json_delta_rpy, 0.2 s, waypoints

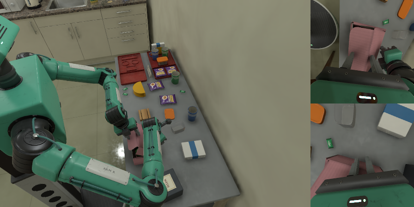R 561 -151 69, 26 5 -96, 20 -98 0, 20. L 419 -106 166, 28 -5 -96, 93 -24 28, 50. Base. Camera 308 -707 1045, 27 63 -73, 90 -44 -5

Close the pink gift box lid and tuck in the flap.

{"right": {"position": {"x": 0.2, "y": -0.5, "z": 0.5}, "rotation": {"roll": 0.0, "pitch": 0.1, "yaw": 0.0}}, "left": {"position": {"x": 0.2, "y": -0.1, "z": -0.5}}, "base": {"forward": 0.0, "left": 0.2, "turn_left": 0.0}}
